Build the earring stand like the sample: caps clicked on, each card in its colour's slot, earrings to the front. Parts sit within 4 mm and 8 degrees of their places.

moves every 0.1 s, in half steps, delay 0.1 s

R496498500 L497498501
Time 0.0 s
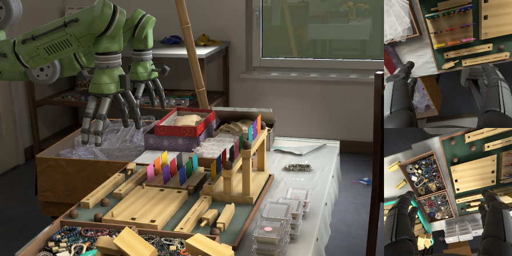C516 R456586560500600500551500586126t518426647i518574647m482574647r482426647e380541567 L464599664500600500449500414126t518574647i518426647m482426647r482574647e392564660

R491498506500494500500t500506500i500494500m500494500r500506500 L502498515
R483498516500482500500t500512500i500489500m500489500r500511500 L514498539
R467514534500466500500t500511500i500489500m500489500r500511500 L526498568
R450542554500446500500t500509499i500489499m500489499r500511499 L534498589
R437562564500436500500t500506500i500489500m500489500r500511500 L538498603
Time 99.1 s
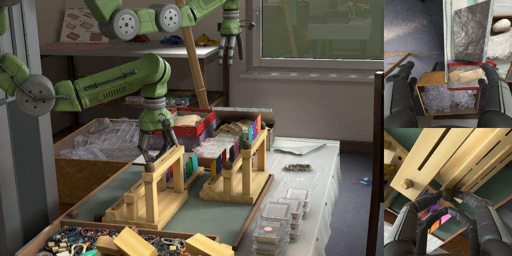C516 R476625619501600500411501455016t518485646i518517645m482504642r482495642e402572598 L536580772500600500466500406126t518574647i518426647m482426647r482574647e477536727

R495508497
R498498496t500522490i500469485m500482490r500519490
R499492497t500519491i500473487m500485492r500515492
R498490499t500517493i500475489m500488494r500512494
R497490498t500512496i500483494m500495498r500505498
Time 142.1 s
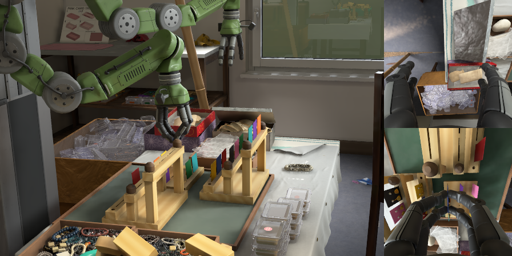C516 R487609627507600495405508531000t518494646i518506646m482506646r482494646e415571604 L537580772500600500466500406126t518574647i518426647m482426647r482574647e477536727

R427474427506500501500
R418496416506498501500
R413516413506498501500
R414536414508500502500
R422550421506500501500
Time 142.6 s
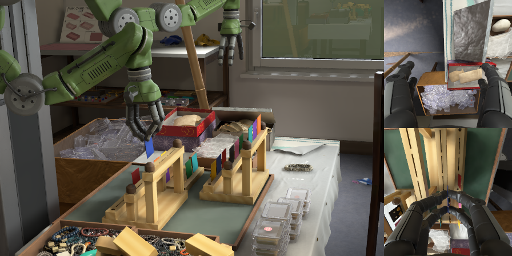C516 R466605605507600502405506531000t518494646i518506646m482506646r482494646e388572594 L537580772500600500466500406126t518574647i518426647m482426647r482574647e477536727

R443560444504500500500
R465564469
R483560485
R494552494
R497532498500500500500
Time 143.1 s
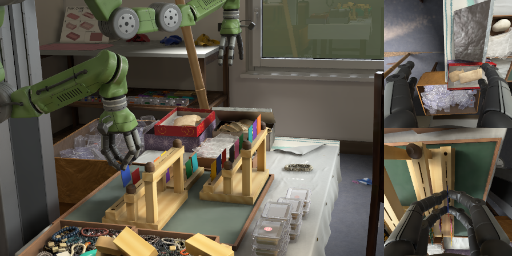C516 R455621595507600505405505531000t518494646i518506646m482506646r482494646e376577596 L537580772500600500466500406126t518574647i518426647m482426647r482574647e477536727

hold
hold
hold
R501500498497500501500
R506500499496498502500
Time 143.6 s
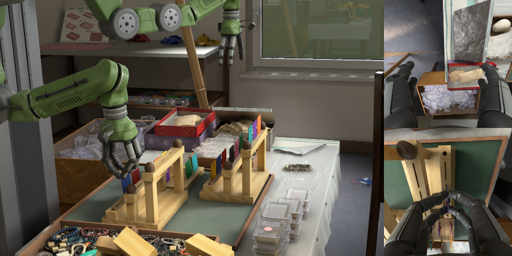C516 R455623595507600505405505531000t518494646i518506646m482506646r482494646e376577596 L537580772500600500466500406126t518574647i518426647m482426647r482574647e477536727

R506500499
R501502498
R497506498
R497508498
R498506496497500501500
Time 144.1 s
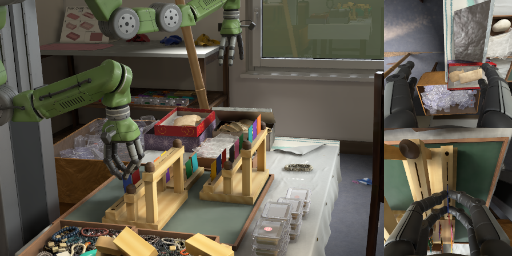C516 R456625595505600504405504530000t518494646i518506646m482506646r482494646e377578595 L537580772500600500466500406126t518574647i518426647m482426647r482574647e477536727

R498506496494500501500
R500510504486500503500
R501512510480502506500
R500512504485502505500
hold
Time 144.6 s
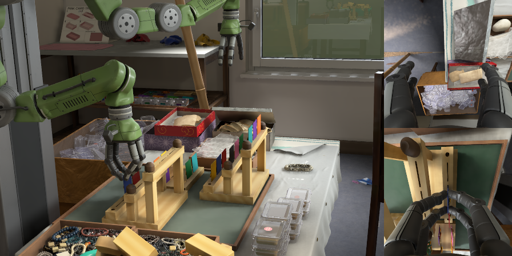C516 R457625596503600493405505530000t518494646i518506646m482506645r482494645e380578594 L537580772500600500466500406126t518574647i518426647m482426647r482574647e477536727

hold
hold
R495500497506498499500
R493490496513498498500
R490488494517500496500
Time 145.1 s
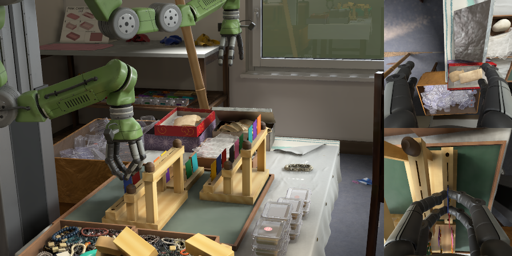C516 R457625596503600497405504530000t518494646i518506646m482506645r482494645e379578594 L537580772500600500466500406126t518574647i518426647m482426647r482574647e477536727

R487492494515500495500
R489496495
R494498499
R498500499501500498500
R498500499
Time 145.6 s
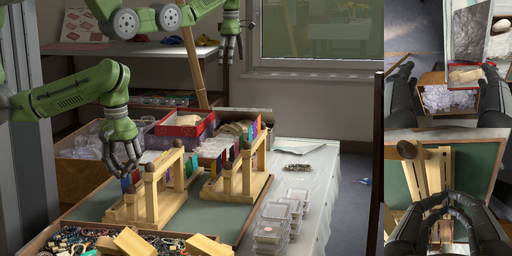C516 R455624595506600504405504530000t518494646i518506646m482506645r482494645e376577595 L537580772500600500466500406126t518574647i518426647m482426647r482574647e477536727

hold
hold
R503500499498498499500
R506500499498496496500
R504502498498498496500
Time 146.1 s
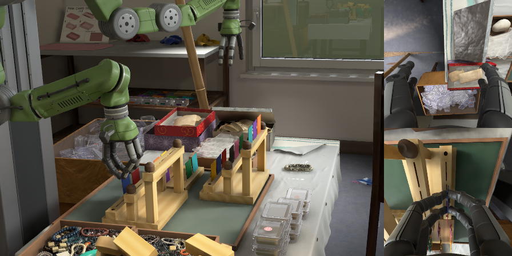C516 R456624595507600503404506528000t518494646i518506646m482506645r482494645e376577595 L537580772500600500466500406126t518574647i518426647m482426647r482574647e477536727

hold
R498506499
R497508498t500511494i500485493m500487494r500514494
R496508495497500501500
R498506496494500501500
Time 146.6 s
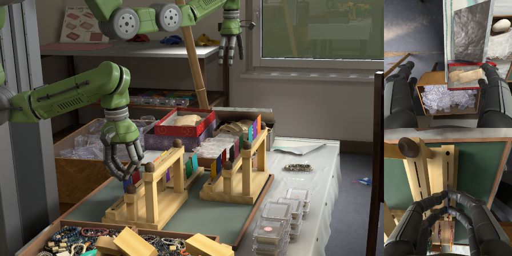C516 R456625595507600502404507529000t518494646i518506646m482506646r482493646e376578595 L537580772500600500466500406126t518574647i518426647m482426647r482574647e477536727

R501506503486500503500
R503508511480500506500
R502506508485500505500
hold
hold
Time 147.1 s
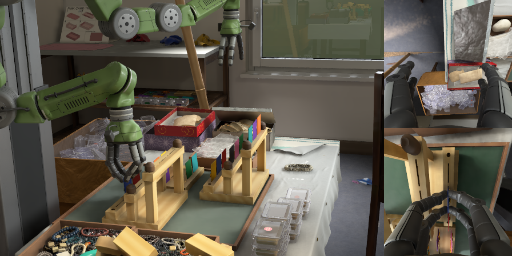C516 R457627596504599490404506528000t518494646i518507646m482506646r482494646e379578593 L537580772500600500466500406126t518574647i518426647m482426647r482574647e477536727

hold
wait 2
R497500498
R498502496
hold
R497500498
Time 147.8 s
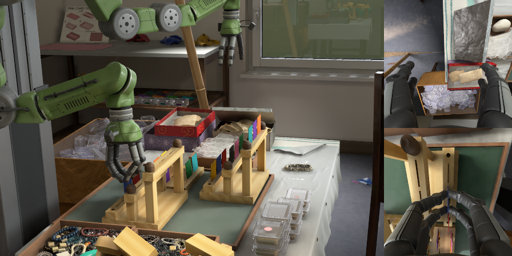C516 R457627596504599491404506528000t518494646i518507646m482506646r482494646e379578593 L537580772500600500466500406126t518574647i518426647m482426647r482574647e477536727

hold
hold
R498506499t500506497i500492496m500493497r500507497
R497510501t500499500i500499500m500499500r500501500
Ri500501500m500501500r500499500
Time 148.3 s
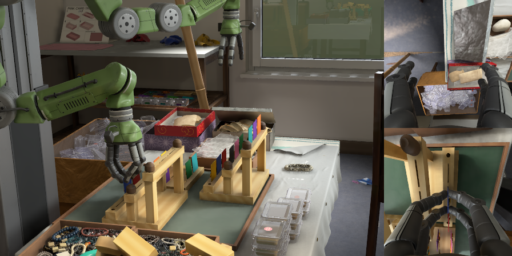C516 R457628596504599491404506528000t518494646i518507646m482506646r482493646e378578593 L537580772500600500466500406126t518574647i518426647m482426647r482574647e477536727

R498502499t500498500i500501500m500502500r500499500
Rt500498500i500502500m500502500r500498500
R498498499t500497500i500503500m500503500r500498500
R498490499t500495500i500506500m500505500r500494500
R499482502i500505500m500505500r500495500
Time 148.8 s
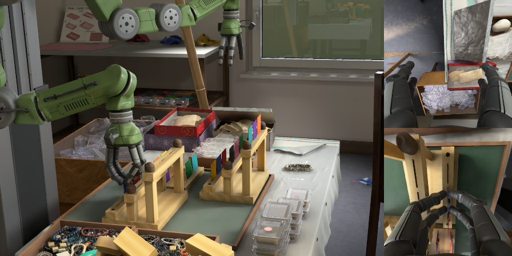C516 R457628596504599490404506528004t518490646i518510647m482509646r482490646e378578593 L537580772500600500466500406126t518574647i518426647m482426647r482574647e477536727

R502474513t500497500
R505470529502500501500
R517474564503502502500t500499500
R527482597504502500500
R531492613506502501500
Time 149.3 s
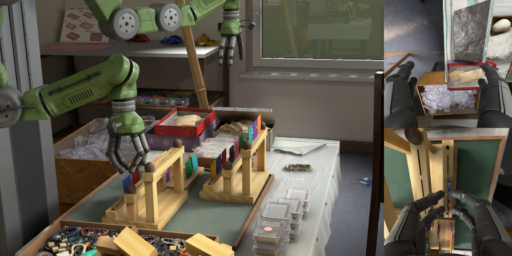C516 R459622603503600491404506528012t518486646i518514647m482514646r482486646e383577593 L536580772500600500466500406126t518574647i518426647m482426647r482574647e477536727

R531498620
R531502620506502501500
R531506620508502502500
R531510620
R533514619506502501500
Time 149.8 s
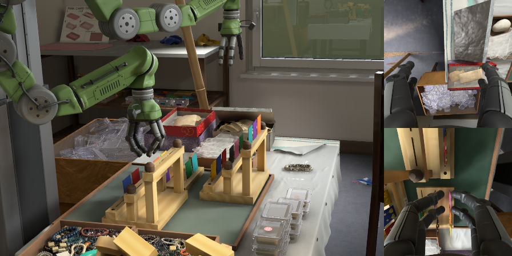C516 R469623639501600495405502530012t518486646i518514647m482514646r482486646e406578604 L537580772500600500466500406126t518574647i518426647m482426647r482574647e477536727

R530520615509502501500
R529526605
R519530575506500499500
R510530544
R504520517504502500500
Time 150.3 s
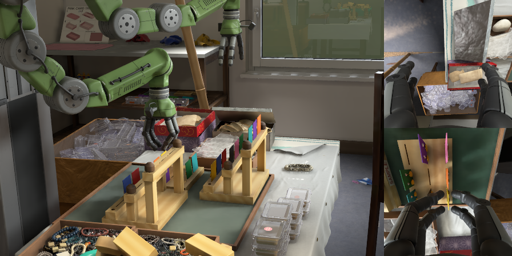C516 R476628664500600498405500531012t518486646i518514647m482514646r482486646e417576616 L537580772500600500466500406126t518574647i518426647m482426647r482574647e477536727

R499506502
hold
hold
hold
hold
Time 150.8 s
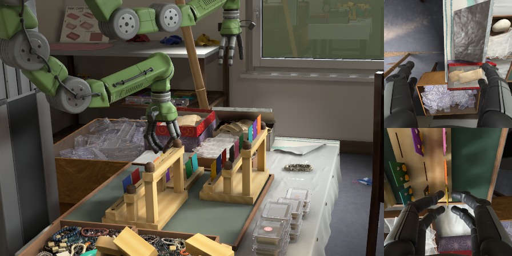C516 R476631666500600500405500532012t518486646i518514647m482514646r482486646e418576617 L537580772500600500466500406126t518574647i518426647m482426647r482574647e477536727

R500498500
hold
hold
hold
R497512498t500504500i500495500m500496500r500504500
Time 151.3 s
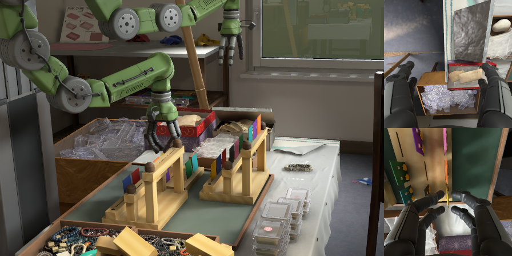C516 R477631667500600500405500532012t518486646i518514647m482514646r482486646e418576617 L537580772500600500466500406126t518574647i518426647m482426647r482574647e477536727

R499526497501498498500
R502520497i500495500r500504500
R506504494t500504500i500495500m500496500r500505500
Ri500495500m500496500
R500496500t500504500i500495500r500505500
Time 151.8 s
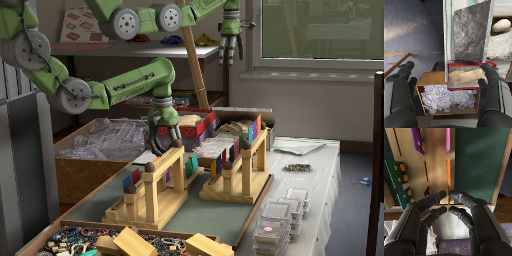C516 R478635666500600500405500531001t518491646i518508647m482509646r482491646e418576616 L537580772500600500466500406126t518574647i518426647m482426647r482574647e477536727

R497486501t500502500i500499499m500496500r500505500
R498470499t500502499i500495498m500497499r500504498
R498444499498500499500t500506497i500489494m500490495r500509495
R496424495t500510495i500483492m500484492r500515492
R491430480500500500500i500483492r500515492
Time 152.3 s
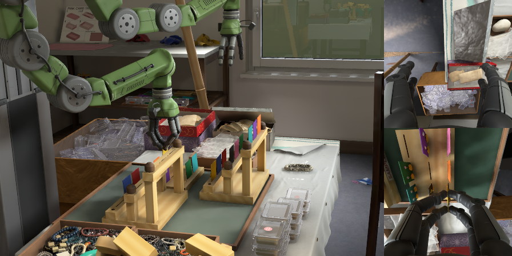C516 R478624666501600500405501531000t518493646i518506646m482507646r482494646e418574617 L537580772500600500466500406126t518574647i518426647m482426647r482574647e477536727

R485446456t500510495i500484492
R475458423503500499500i500485493m500486493
R466464395504500498500
R460470379502500497500
R458476378502500497500
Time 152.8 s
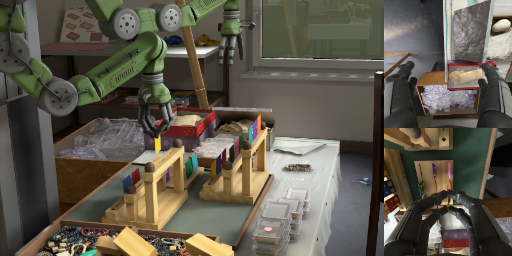C516 R471612644503600503405502531000t518493646i518505646m482506646r482494646e407575604 L537580772500600500466500406126t518574647i518426647m482426647r482574647e477536727

R458482378503500499500
R461484377503500499500
R461488377501500498500
R459492376502500497500
R457498375502500497500
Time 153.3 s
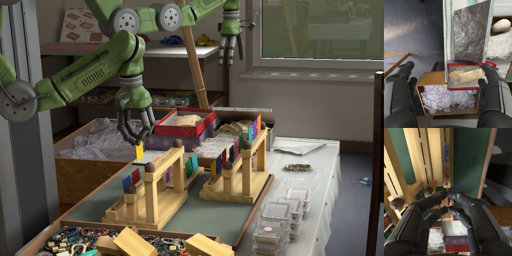C516 R462608615505600507405503531000t518493646i518505646m482506646r482494646e391574594 L537580772500600500466500406126t518574647i518426647m482426647r482574647e477536727

R457504375501500498500
R460514382501500498500e455482527 Le500502500
R465524394499500497500
R473540425499500497500
R485552460
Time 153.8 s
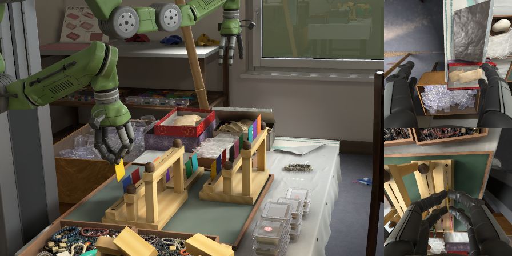C516 R452612585508599510405504531000t518493646i518505646m482506646r482494646e377571599 L537580772500600500466500406126t518574647i518426647m482426647r482574647e477536727

R493556484
R496552495
R497530498
R497510498
hold
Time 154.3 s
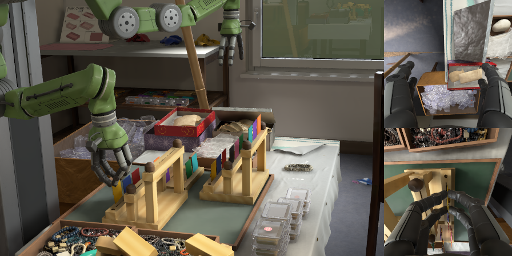C516 R451623581508599510405505531000t518493646i518505646m482506646r482494646e374575601 L537580772500600500466500406126t518574647i518426647m482426647r482574647e477536727

hold
R501500498500502500500
R504500498500504500500
R502502497
R499502497
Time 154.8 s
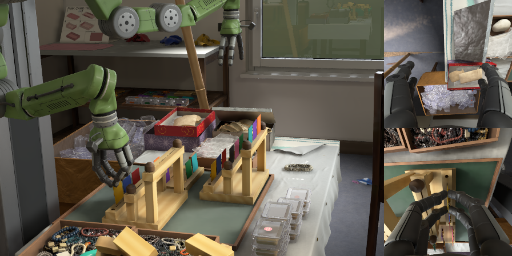C516 R452624581508599510406505533000t518493646i518505646m482506646r482494646e375575601 L537580772500600500466500406126t518574647i518426647m482426647r482574647e477536727

R498504499
R497508498
R496508495497500501500
R498506496493500503500
R500506504485500505500
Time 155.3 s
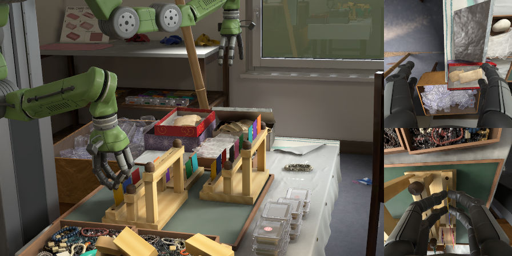C516 R452625581507599507406504533000t518493646i518505646m482506646r482494646e375575600 L537580772500600500466500406126t518574647i518426647m482426647r482574647e477536727

R503508511481502505500
R502506508486502503500
hold
hold
R498504499t500508497i500489495m500489495r500510496
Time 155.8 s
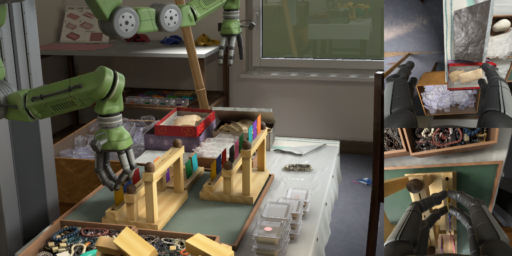C516 R452627582504600498406505533000t518493646i518505646m482506646r482494646e375575598 L537580772500600500466500406126t518574647i518426647m482426647r482574647e477536727

R497510501t500503499i500496499m500496499r500504499
Rt500499500i500501500m500501500r500499500
Rt500499500i500501500m500501500
Rt500498499i500502499m500502499r500498499
Rt500498499i500502499m500502499r500498499
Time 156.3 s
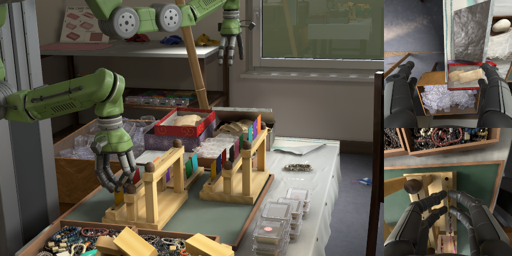C516 R452628582505600498406505533001t518491646i518508647m482508646r482492646e374576598 L537580772500600500466500406126t518574647i518426647m482426647r482574647e477536727

R498492499t500495500i500507500m500505500r500495500
R499484502m500505501r500495501
R505468510
R516454524
R533448549501500503500m500502500
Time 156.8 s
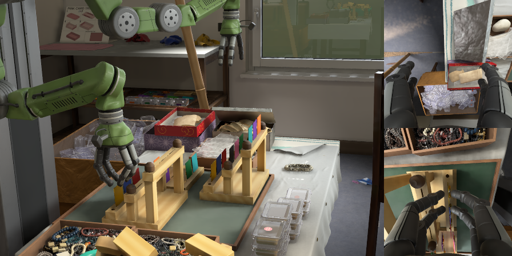C516 R454621585505600498406505533012t518486646i518514647m482513646r482487646e376575597 L537580772500600500466500406126t518574647i518426647m482426647r482574647e477536727

R549446573m500501500r500499500
R560446586502498501500
R562454590503498502500
R563462593
R564468594
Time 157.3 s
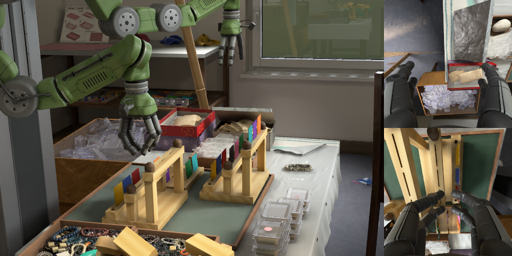C516 R470609608502600498405503532012t518486646i518514647m482514646r482486647e397571596 L537580772500600500466500406126t518574647i518426647m482426647r482574647e477536727

R566478595502500501500
R566488595503500502500
R562504590
R558520585503498499500
R550536571503498499500
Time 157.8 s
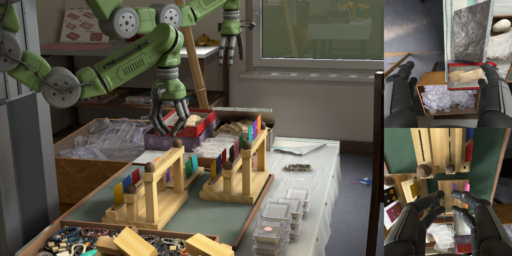C516 R488608633500600499405501531012t518486646i518514647m482514646r482486647e419569606 L537580772500600500466500406126t518574647i518426647m482426647r482574647e477536727

R540550557
R529570541503500499500
R519582526
R510578514
R502564504
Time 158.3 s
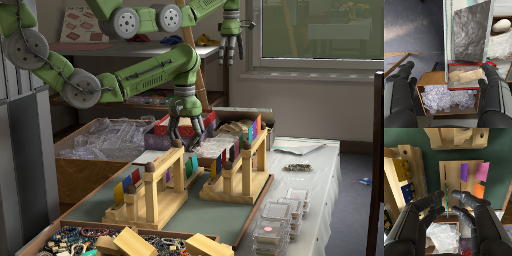C516 R495626645499600499405499531012t518486646i518514647m482514646r482486647e427572612 L537580772500600500466500406126t518574647i518426647m482426647r482574647e477536727

R498536499
R498512496
hold
hold
R500514500t500502500i500497500m500498500r500503500
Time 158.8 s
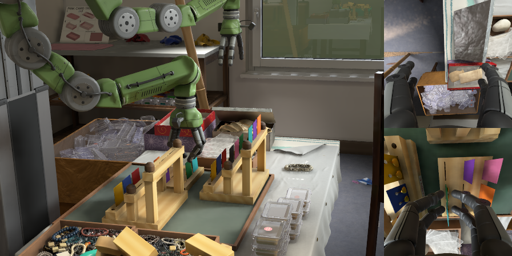C516 R495631645500600500405500531012t518486646i518514647m482514646r482486647e426573611 L537580772500600500466500406126t518574647i518426647m482426647r482574647e477536727

R502528501t500504500i500495500m500495500r500505500
R504520498i500495500
R506506494t500504500i500495500m500495500r500505500
R504498498501500498500t500504500i500494500m500495500r500505500
Rt500504500i500495500m500495500r500505500
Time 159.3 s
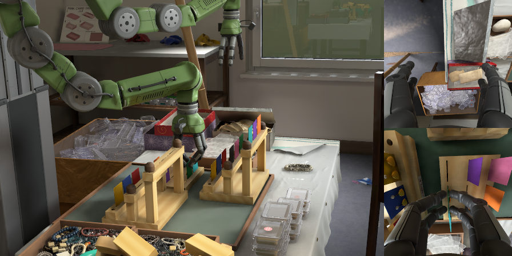C516 R497635644500600500405500531002t518491646i518509647m482509647r482491647e427573611 L537580772500600500466500406126t518574647i518426647m482426647r482574647e477536727

R498488499t500504500i500496500r500504500
R496474495t500502499i500495498m500496498r500505498
R490454486t500506496i500489494m500490494r500511494
R480438471501500498500t500510494i500483490m500484491r500516491
R469424451504500498500m500483491r500516491
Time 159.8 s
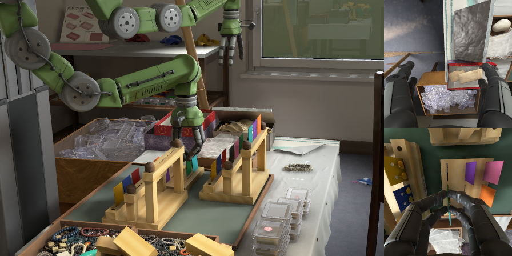C516 R496628643501600501405501531000t518493646i518506647m482507646r482494646e426573611 L537580772500600500466500406126t518574647i518426647m482426647r482574647e477536727

R458416434504500498500i500485492m500484492r500515492
R451416423505500496500
R449420419507500497500
R446430415506500499500
R448440414504500498500
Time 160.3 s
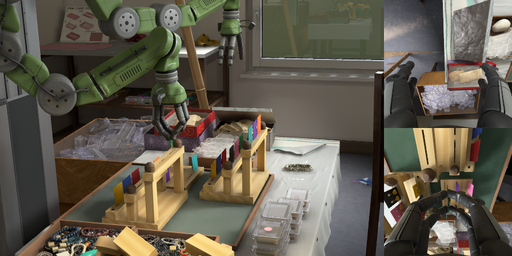C516 R483604622506600507405503531000t518493646i518505646m482507646r482494646e411571600 L537580772500600500466500406126t518574647i518426647m482426647r482574647e477536727

R451462420504500498500
R456486431504498498500
R465516443
R476542459501500498500
R485554479
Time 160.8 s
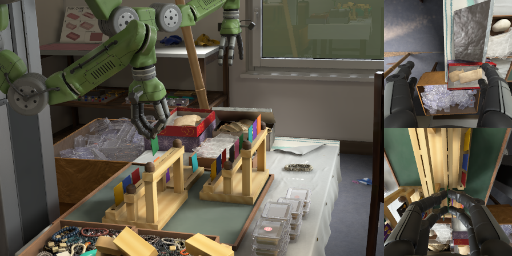C516 R474602606508599510405505531000t518493646i518505646m482507646r482494646e399571595 L536580772500600500466500406126t518574647i518426647m482426647r482574647e477536727

R492552490
R496532495
R498510499
hold
hold
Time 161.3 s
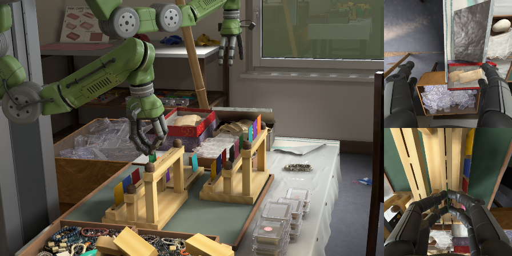C516 R473611604508599510405505531000t518493646i518505646m482507646r482494646e395576595 L537580772500600500466500406126t518574647i518426647m482426647r482574647e477536727

hold
hold
R497498498500502504500
R497498498500504507500
hold
hold
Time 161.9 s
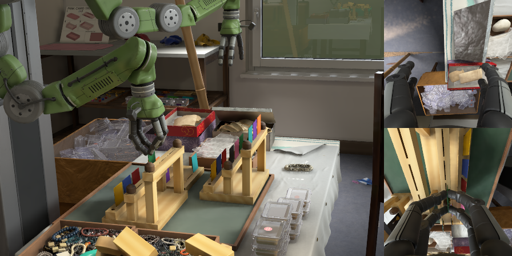C516 R472611604505599510406502533000t518493646i518505646m482507646r482494646e397575595 L537580772500600500466500406126t518574647i518426647m482426647r482574647e477536727

R497498498
hold
R498498499500502500500
R501500498499504497500
R504500498
R502500497499502497500
